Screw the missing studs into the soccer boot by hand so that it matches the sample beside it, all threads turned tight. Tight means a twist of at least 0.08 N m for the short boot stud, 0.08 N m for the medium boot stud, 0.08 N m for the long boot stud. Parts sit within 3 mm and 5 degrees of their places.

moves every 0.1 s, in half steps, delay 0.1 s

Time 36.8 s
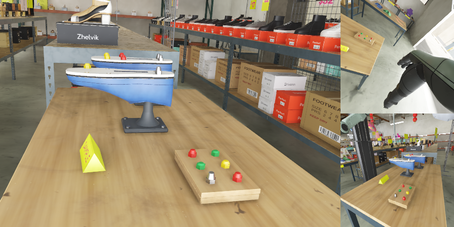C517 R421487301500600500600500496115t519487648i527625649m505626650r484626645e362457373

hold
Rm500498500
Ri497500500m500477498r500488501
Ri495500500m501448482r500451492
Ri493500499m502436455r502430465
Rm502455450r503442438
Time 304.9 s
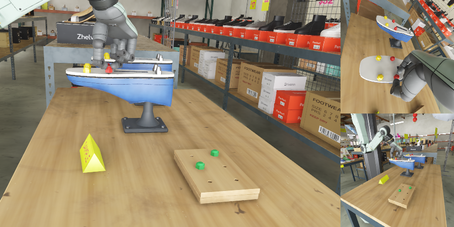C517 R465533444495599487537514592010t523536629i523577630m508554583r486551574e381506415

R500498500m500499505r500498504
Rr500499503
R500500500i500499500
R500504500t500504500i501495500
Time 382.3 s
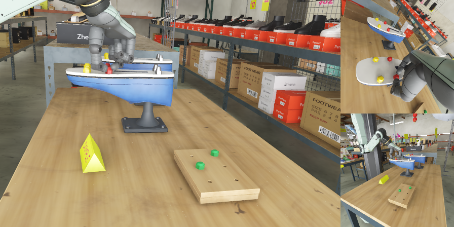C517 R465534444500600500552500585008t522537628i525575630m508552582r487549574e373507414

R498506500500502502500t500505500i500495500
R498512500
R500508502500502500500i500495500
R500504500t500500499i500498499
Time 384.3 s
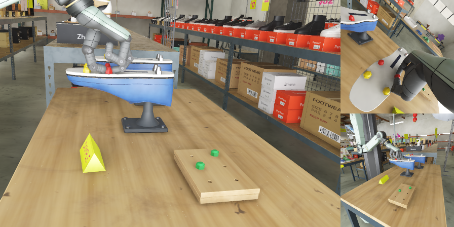C517 R464535444500600500593500538003t522540628i524570630m508554576r487551567e359507413

R500492500500496500500t499500500i503499500m500499500r500499501
R500492502500480500500t499499499i502500499
R500494502500458500500t500499499i501501499
R500498502500442500500t500499500i500502500
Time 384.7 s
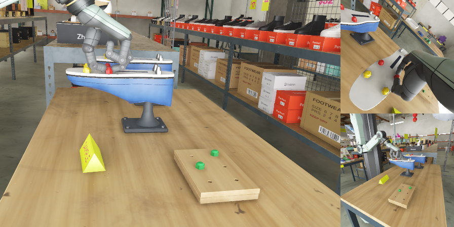C517 R464534444500600500590500544003t522540628i526571631m508553576r487550568e360507413

R502500500500434500500t501498500i501502500
R504500500502430502500t500498500i500503500m500500502r500500501
R502500502502424502500t500499500i499503500m500499507r500499506
R500500504500420500500t500499501i498502500r500499506
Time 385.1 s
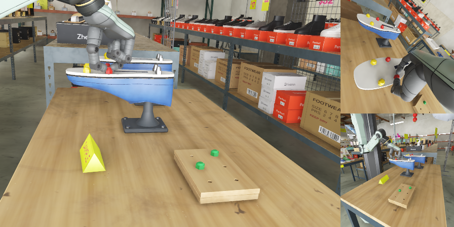C517 R465534445500600500559500581006t522538627i527573630m508553576r487550568e371507414

R500498502500418500500i498501500m500500507r500499507
R502498500500438502500m500500507r500499506
R502500500500472502500m500500506
Ri499500500
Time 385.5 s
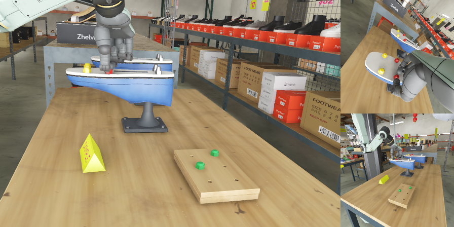C517 R465534445501600500506500600007t522537628i524575630m508552585r487548577e387505414

R498498500500500502500r500500501
R498498500
Rm500500501
hold
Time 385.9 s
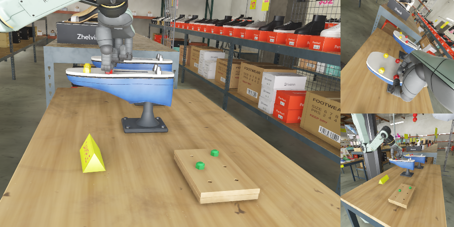C517 R465534445500600500503500600008t522537628i524575630m508552589r487548579e388505414

R500506500t500504500i500496500
R500512500500502500500
R500510500t500504500i501495500
R500506500500502500500t500498500i500495500
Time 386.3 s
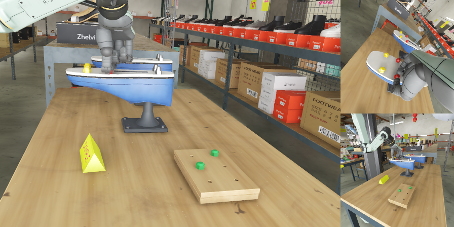C517 R465535445500600500503500600004t522539628i524572630m508552590r487548579e388505414

R500504500500504500500t501502499i501497499m500501499
R500504500500504500500t501508496i501492496m500500497r500501497
R500504498500526500500t502515494i503488493m500499496r500500496
R500504498500556500500t502515494m500500496
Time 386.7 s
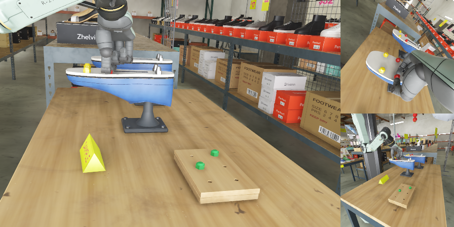C517 R465536445500600500506500600003t522539628i524570630m508552588r487548579e387505414

R498504498498570500500t502516493i503486492m500500496r500500497
R498504498498572500500m500500496r500500497
R498504498500552498500m500500496r500500497
R496504500500524498500m500500496r500501497
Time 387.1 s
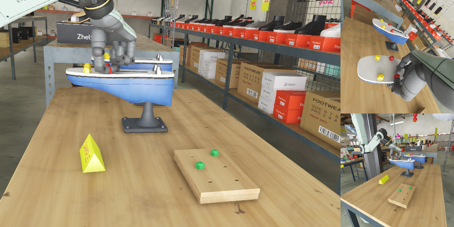C517 R465536444499600500551501586001t522541628i528570630m508552583r487548574e374507414

R498504502500508500500m500500496r500501497
R498504502500504500500
Rt503515493m500501497r500501497
R498504502498502500500
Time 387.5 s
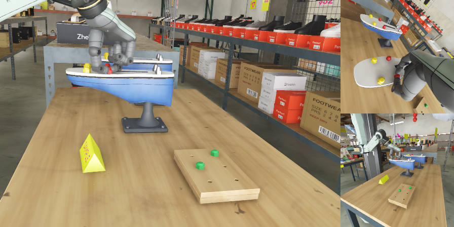C517 R465536444500600500561500579001t522541628i528570630m508552578r487549570e370507414

hold
Rm500501499r500502499
Rt503513494i499486492
R498498502t501506498i499494497r499500500
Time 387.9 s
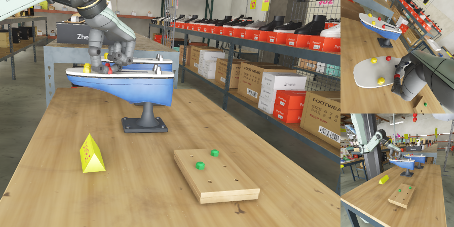C517 R465536444500600500562500579002t522541628i528570630m508553576r487551568e370507414

R498492502500498500500t501500500i501500500m500499501r500498501
R500492502500492500500t500499500
R500494500500486500500i501501500
R500498500500488500500t500499500i501502500
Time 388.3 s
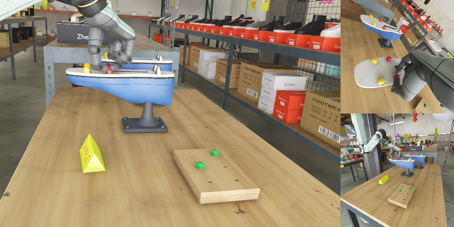C517 R465535445500600500559500581003t522540628i528571630m508553576r486550568e370507414

R500500500500494500500t500498500i501503500
R500500500500496500500i499504500m500500504r500499503
Ri498503500m500500507r500499507
Ri496502500m500500507
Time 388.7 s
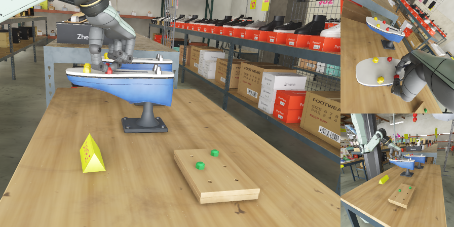C517 R465534445500600500554500584006t522538628i528574630m508553577r487549569e372507414

Rm500500507r500500507
Rt500501501i497500500m499500507r500500505
R500504500500502500500t500505500i499496500
R500510500t500505500i500495500
